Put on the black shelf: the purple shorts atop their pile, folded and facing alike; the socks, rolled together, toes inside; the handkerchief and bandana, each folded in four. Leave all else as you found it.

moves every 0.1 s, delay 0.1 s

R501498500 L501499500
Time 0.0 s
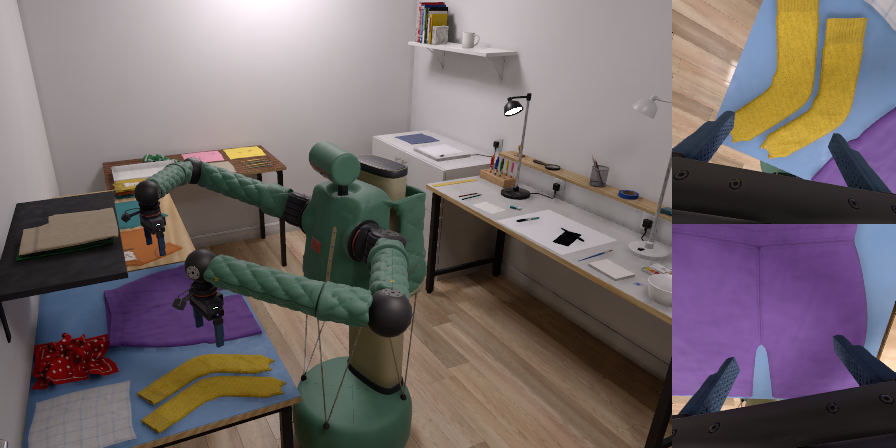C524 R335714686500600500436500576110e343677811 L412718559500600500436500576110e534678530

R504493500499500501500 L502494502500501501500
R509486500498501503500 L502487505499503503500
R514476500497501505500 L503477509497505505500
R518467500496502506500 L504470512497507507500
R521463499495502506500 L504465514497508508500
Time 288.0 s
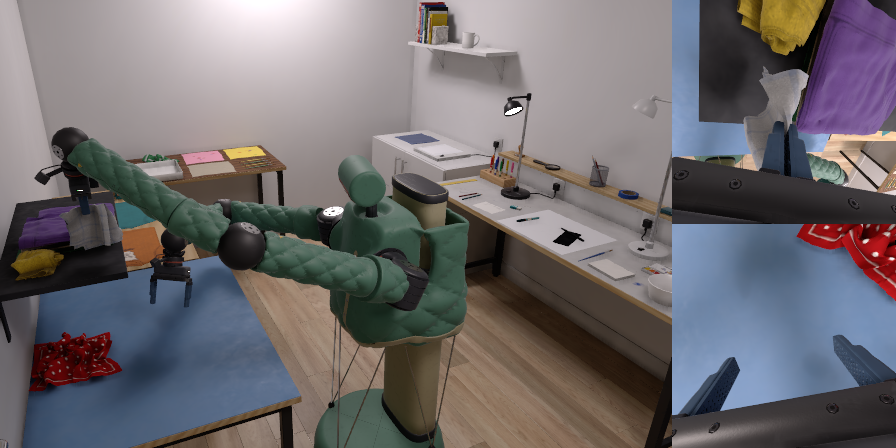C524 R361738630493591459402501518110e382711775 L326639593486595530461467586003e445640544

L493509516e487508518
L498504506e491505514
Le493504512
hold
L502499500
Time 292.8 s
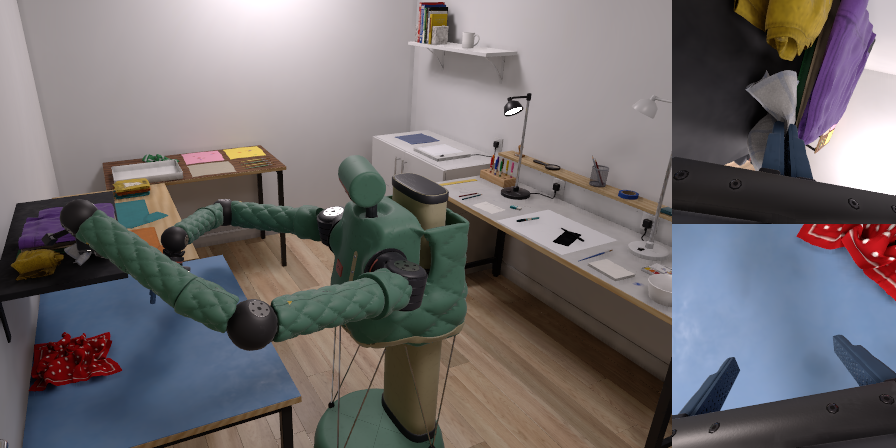C524 R361738630493591459402501518110e382711775 L326660587468564570473423558003e454674511

hold
L502497498498500500500
L503496495497500499500
L505495492495500498500
L506497488494500497500
L507497486493500497500
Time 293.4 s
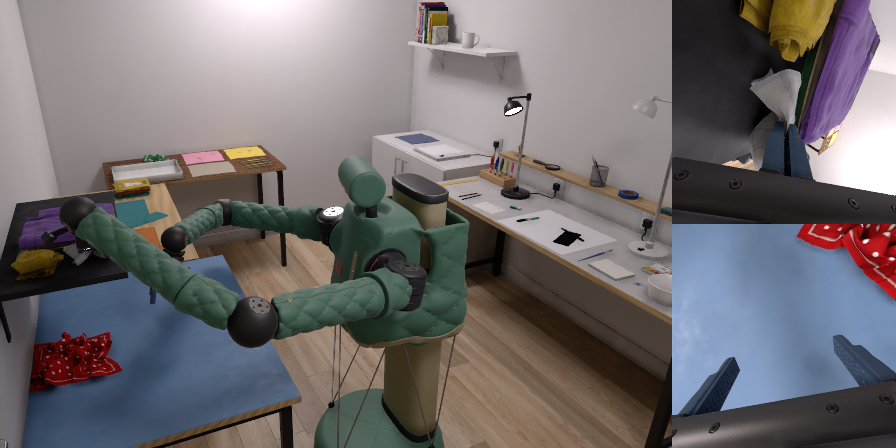C524 R361738630493591459402501518110e382712775 L327659585469568567472426562003e455672512

L507498484492500497500
L508499483493500497500
L510501482493500497500
L511503479493500497500e500494501
L511505479493500497500e502495500
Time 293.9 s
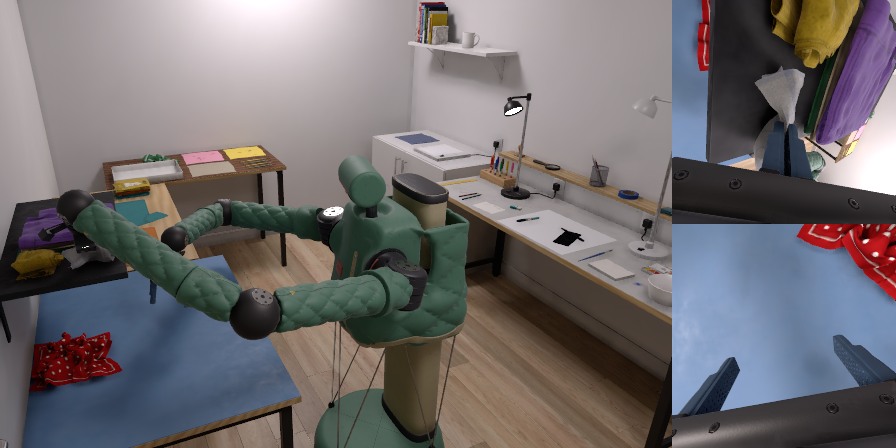C524 R361738630493591459402501518110e382712775 L331659577474577557468437570003e457667511

L509504483495500498500
L507503488497500498500
L504501494
L503500498499500500500
hold
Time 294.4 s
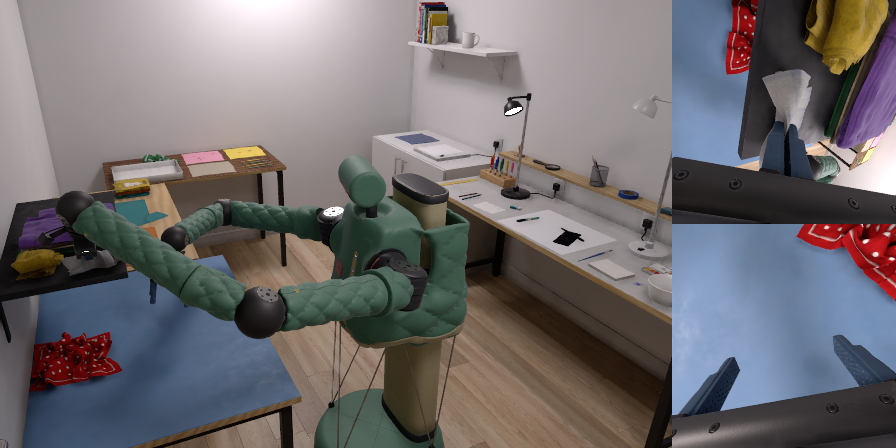C524 R361738630493591459402501518110e382712775 L334662570477583551465444575003e460665509

hold
hold
hold
L502501497502500501500
L503504494504500502500
L504507491507500503500
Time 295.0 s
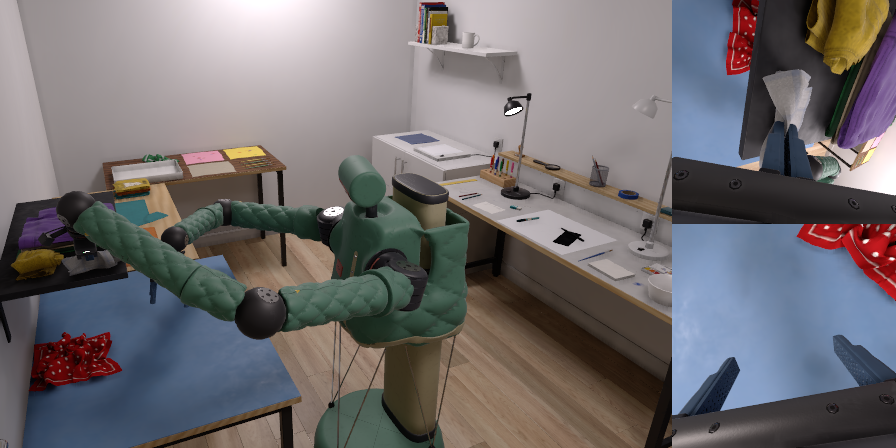C524 R361738630493591459402501518110e382712775 L334662569476582551466443575003e460665508

L504508491509500504500
L504508491509500504500
L503507494509500504500
L503505495509500504500
L503504497509500504500e501520494
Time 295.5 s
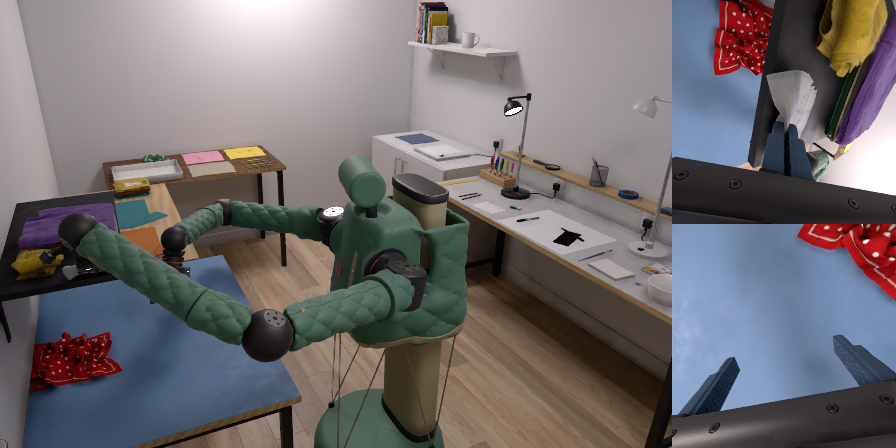C524 R361738630493591459402501518110e382712775 L335667565471572563470431566003e464676501

L502504496509500504500
L502503496509500504500
L502503497509500504500
L502502498509500504500
L502502498509500504500
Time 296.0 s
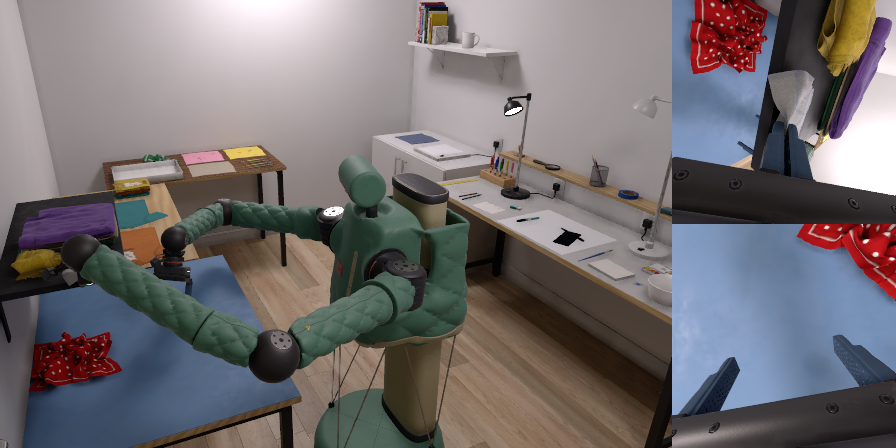C524 R361738630493591459402501518110e382711775 L336669564466559573475419553003e468686496

L502501499509500504500
L502501499509500504500
L502501498509500505500
L502501498509500504500e499521500
L502501499509500504500
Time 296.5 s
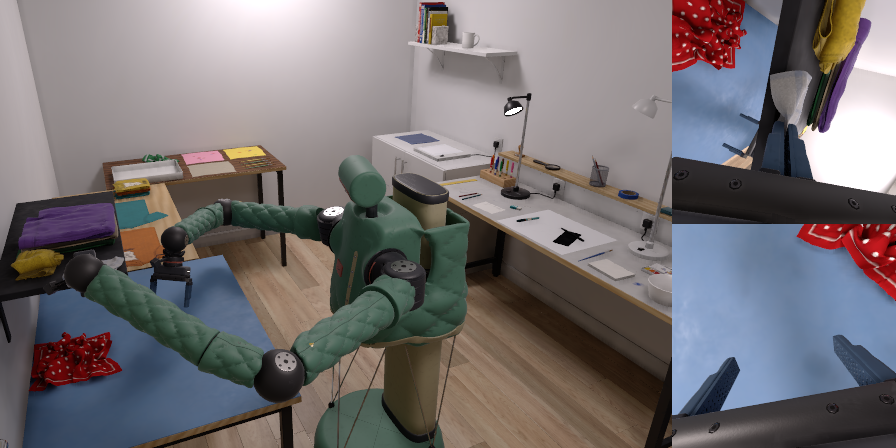C524 R361738630493591459402501518110e382711775 L336671563462543582482410539003e471697493

L502500499509500504500
L501501499509500504500
L501500499509500504500
L502500499509500504500
L502499499509500505500
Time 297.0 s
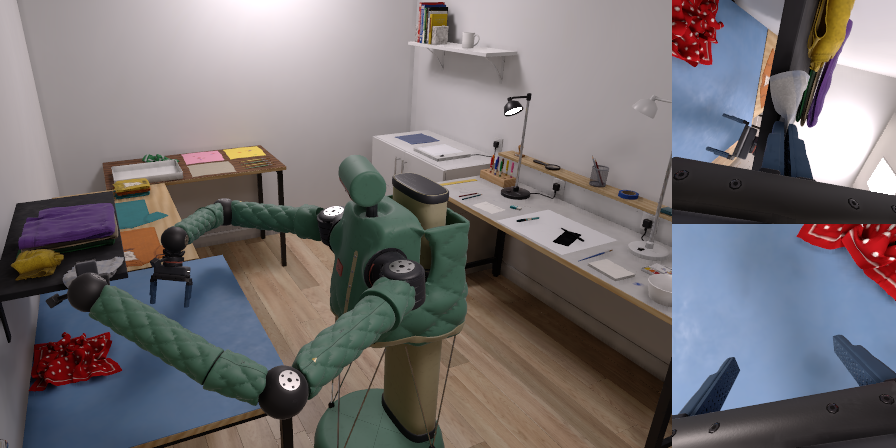C524 R361738630493591459402501518110e383711775 L336672562460526588489404524003e472708492

L502499500509500504500
L501499500507501503500e497516505
L501499500505500503500
L502498499503500502500
hold
